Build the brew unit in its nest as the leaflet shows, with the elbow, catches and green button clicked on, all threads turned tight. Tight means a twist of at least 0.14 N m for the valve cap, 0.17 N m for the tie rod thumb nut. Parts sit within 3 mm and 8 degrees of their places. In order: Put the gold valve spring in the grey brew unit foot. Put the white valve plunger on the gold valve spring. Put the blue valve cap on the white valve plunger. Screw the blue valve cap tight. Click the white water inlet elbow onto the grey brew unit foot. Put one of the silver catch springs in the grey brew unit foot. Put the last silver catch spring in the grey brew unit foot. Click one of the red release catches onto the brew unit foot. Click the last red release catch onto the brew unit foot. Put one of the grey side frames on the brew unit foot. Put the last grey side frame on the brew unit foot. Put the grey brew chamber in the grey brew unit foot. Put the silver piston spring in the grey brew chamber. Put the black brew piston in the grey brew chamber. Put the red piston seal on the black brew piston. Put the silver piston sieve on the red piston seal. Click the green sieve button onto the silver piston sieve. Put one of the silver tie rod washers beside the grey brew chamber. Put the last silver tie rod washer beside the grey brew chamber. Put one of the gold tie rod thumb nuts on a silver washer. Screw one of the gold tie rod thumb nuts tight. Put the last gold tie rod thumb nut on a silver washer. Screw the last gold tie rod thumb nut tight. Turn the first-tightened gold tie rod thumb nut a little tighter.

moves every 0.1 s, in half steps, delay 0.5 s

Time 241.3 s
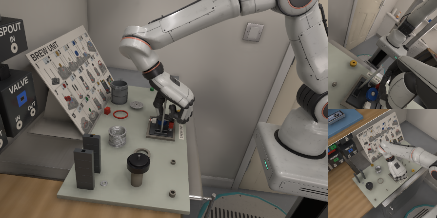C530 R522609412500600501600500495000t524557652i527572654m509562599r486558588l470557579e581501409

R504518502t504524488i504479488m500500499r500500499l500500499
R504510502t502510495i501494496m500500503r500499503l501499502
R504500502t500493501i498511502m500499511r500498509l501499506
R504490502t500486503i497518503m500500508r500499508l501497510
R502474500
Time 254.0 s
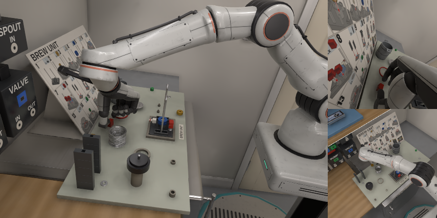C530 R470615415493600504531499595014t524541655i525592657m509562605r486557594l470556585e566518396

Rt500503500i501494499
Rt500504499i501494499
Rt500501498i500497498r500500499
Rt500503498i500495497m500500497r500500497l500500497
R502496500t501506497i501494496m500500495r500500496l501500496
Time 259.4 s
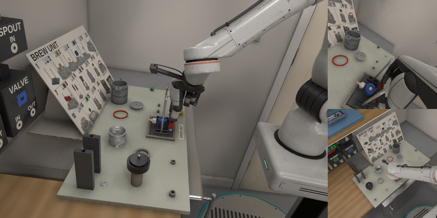C530 R522607421492600502508499600005t524546655i526581657m509564590r486560580l469559572e613485404

Rt501500500i500499500
Rt500499500i500501500
Rt500498500i500502500
Rt500497500i500503500
Rt500494500i499509500m500498506r500497504l500499502
Rt500497499i499507499m500497510r500498509l501497507
Rt500500499m500498511r500500507l501498505
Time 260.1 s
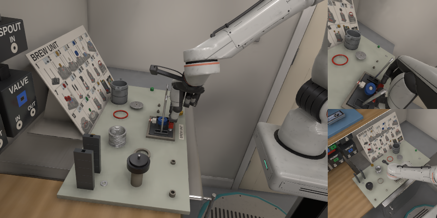C530 R522607421492600502508499600005t525546655i526581657m509564590r486560580l469559572e613485404

Rt500502500m500500509r500500504l501498508
Rm500500503r500500503l501499506
R502498500m500500503
R504494498m500500502r500500503
R504494498m500501503r500500503l500500501
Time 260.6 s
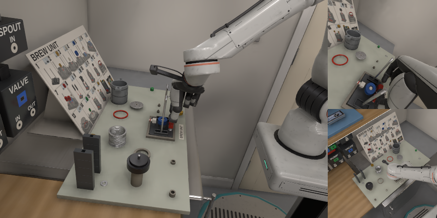C530 R522607421492600502508499600013t524541655i525590657m509561597r486558586l469557577e613485404

Rr500500503
Rr500499502
hold
hold
Rt500505500i501495500
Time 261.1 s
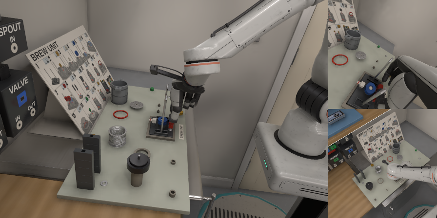C530 R522607421492600502508499600012t525543655i525590657m509561604r486558591l470556584e613484404

hold
Ri501495500
Rt500503500i500495500
Ri500495500
Rt500503500i500495500
Rt500503500i501495500
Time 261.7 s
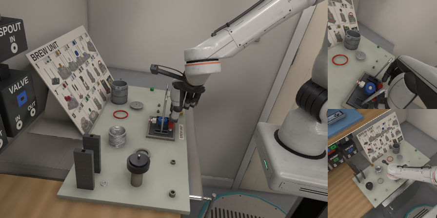C530 R522607421492600502508499600007t525547655i525587657m509562605r486557593l469556584e613484404

Rt500504500i501495500
Rt500504500i501495500
Rt500504500i500495500
Rt500504500
Rt500505500
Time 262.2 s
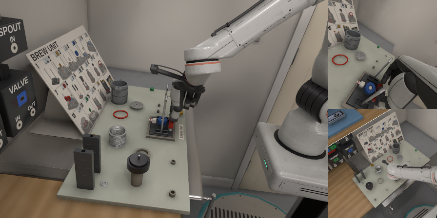C530 R522607421492600502508499600000t525551655i526580657m509562606r486557593l469556584e613484404

R502500500t500500499i500499499
R502506500t501507496i502492496m500500498r500500499l501500499
R502510502t500504497i501495497m500499495r500500496l501501496
R502512502t500502499i500498499r500500496
R502514502t501506497i501494497m500500495r500500496l501501496
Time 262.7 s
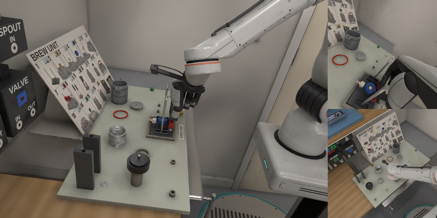C530 R522607421492600502508499600000t525556656i526575657m509562606r486557593l469556584e613484404

R502518502t503517492i503484491m500500496r500501496l500501497
R502522502t504527485i505476484m500500496r500501496l500501497
R502526500t504528484i505474482m500500496r500501496l500501497
R504526502t505528484i505476483m500500496r500501496l500501497
R504526502i505476484m500500496r500501496l500501497
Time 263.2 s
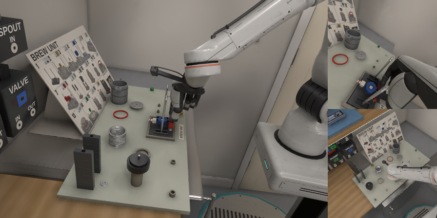C530 R522608421491600502508499600000t524557653i527573655m509561600r486557589l470557580e612485404

Rt505527485m500500496l500501497
Rm500501497r499501497l500501497
Rm500501497r499502498
R504520502m500502498
R504510502r500502499
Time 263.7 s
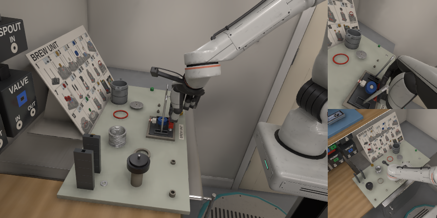C530 R522609421491600501507499600000t524558652i528572654m509562594r486558583l469559575e612485404

R504500502
R504492502
R504478502t505527484
R502462502
R500440502
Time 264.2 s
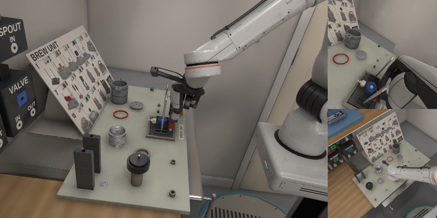C530 R522608421491600501508499600000t524558653i527572654m509564589r486560580l469560572e612485404

R500416502
R498396498500498500500
R494390490500494500500
R475402473500480500500t505523486i505479486m500501497r499501497l500501498
R451428448500462498500t504518489i504484489m500501496l500501497
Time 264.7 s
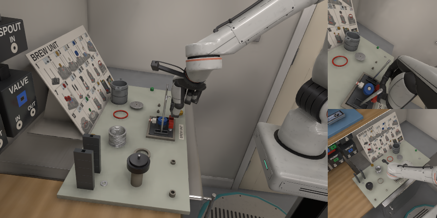C530 R522600421492600502508499600000t524558653i527572655m509564589r486561580l469560572e617483405

R432458427500448498500t503513492i503488492r500501497
R422484418500440500500t502509494i502492495m500501496r500501497l499501498
R420498414500438502500t501504497i501497498r500501497l499501498
R422502414498438502500t501499499i501502500m500501497r500502497l499501498
R422502414498438502500t500497500i500504501m500500503r500501502l501499502
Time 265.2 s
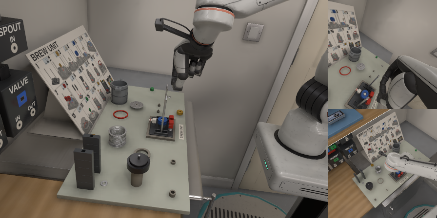C530 R517575415492600500492499600000t524558653i527572655m509565587r485561577l468561570e626482407

R420502414496436504500i500503501m500498507r500499506l502497505
R420502414496436504500m500498509r500498507l503497507
R418500412496436504500t502510495i502490495m500498509r500497507l502497506
R422502416496438504500t504521489i504480487m500499505r500499504l501499504
R424506420496438504500t500499502i498502502m499499513r500497512l501497510
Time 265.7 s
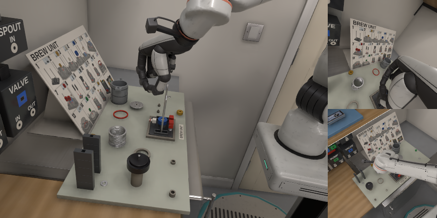C530 R495573391495600497440499580000t524555653i528575655m509565583r486562575l467561568e617484403

R437520435496442504500i498505503
R458538460494450504500
R481544483494466504500t500500501
R494538496496482504500t500500499i500500498
R500524500t502511493i502489492m500500497r500501497l501501498
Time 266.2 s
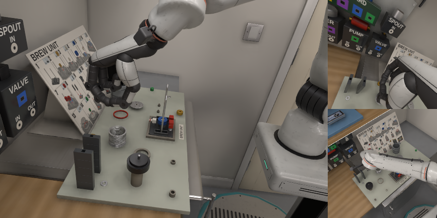C530 R474575368499600495405501532000t524558652i527573654m509562597r486558586l469557578e603488398

R502510502t504522486i504480485m500500495r500500496l501501496
Rt504524485i504479484r500500496
Rt503519489i503484489m500500495r500500496l501501496
Rt503514492i503489493m500500496r500500496l501501496
Rt502509494i502493495m500500496r500500496
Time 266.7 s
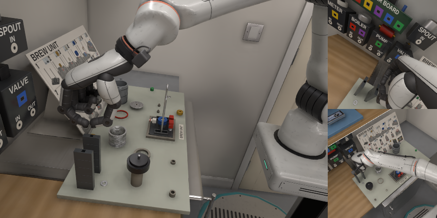C530 R468585361501600494400501505000t524557652i527575654m509562604r486557593l470555584e597492397

Rt502505497i502497498m500500496r499501496l500501497
Rt501500499i501502501m500500496r499501496l500500497
Rt500495501i499506503m500500496r500501496l500501497
Rt499493502i498507503m500500496r500501496l500501497
Rm500501497r500502498
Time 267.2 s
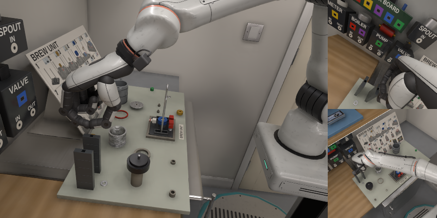C530 R468585361500600493400500505000t524559651i527574653m509562597r486557586l471557577e597492398

R504498504t501508496i501492495m500500502r499502501l500500502
Rt503521489i504479488m500500503
Rt504527485i505474484m500500501r500501500l500500501
R502496502t504520489i505482489m500501497r500501497l500501497
Rt503515491i504487492m500501496l500501497
